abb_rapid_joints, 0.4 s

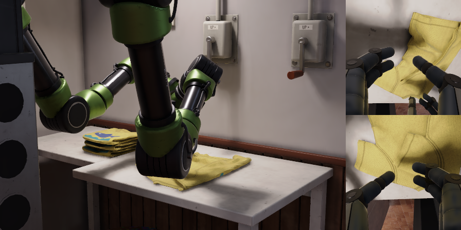R joints -21 16 104 42 -92 130, 514 44 88, 0 15 -99, -11 -98 -15, 27, tips 0 -22 144, 12 22 146, -12 23 146. L joints 4 26 90 52 -97 118, 636 144 107, 6 -21 -97, 26 -94 22, 28, tips 0 23 145, 12 -22 147, -12 -22 146. Torso joints 551. Base. Camera -561 -830 431, 76 62 -18, 63 -77 -1
T_ROB_R: MoveAbsJ [-20.9,15.7,104.1,42.4,-92.2,130.0], vmax, fine, tool0;
T_ROB_R: g_MoveTo 27.0;
T_ROB_R: Set_thumb [0.0,-21.9,144.1];
T_ROB_R: Set_index [11.5,21.8,146.0];
T_ROB_R: Set_middle [-11.5,22.5,145.8];
T_ROB_L: MoveAbsJ [4.1,26.0,90.4,51.9,-97.0,117.5], vmax, fine, tool0;
T_ROB_L: g_MoveTo 28.0;
T_ROB_L: Set_thumb [0.0,23.3,145.2];
T_ROB_L: Set_index [11.5,-21.9,146.7];
T_ROB_L: Set_middle [-11.5,-21.8,146.4];
Set_torso [551.0];
Set_base [0.0,0.0,0.0];

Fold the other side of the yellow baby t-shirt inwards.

T_ROB_R: MoveAbsJ [-21.1,22.4,96.1,36.2,-91.6,132.1], vmax, fine, tool0;
T_ROB_R: g_MoveTo 28.8;
T_ROB_R: Set_thumb [0.0,-23.9,146.1];
T_ROB_R: Set_index [11.5,22.8,147.0];
T_ROB_R: Set_middle [-11.5,22.1,146.2];
T_ROB_L: MoveAbsJ [4.7,23.7,96.7,46.3,-104.3,118.6], vmax, fine, tool0;
T_ROB_L: g_MoveTo 26.8;
T_ROB_L: Set_thumb [0.0,22.4,145.2];
T_ROB_L: Set_index [11.5,-20.9,146.7];
T_ROB_L: Set_middle [-11.5,-22.3,146.4];
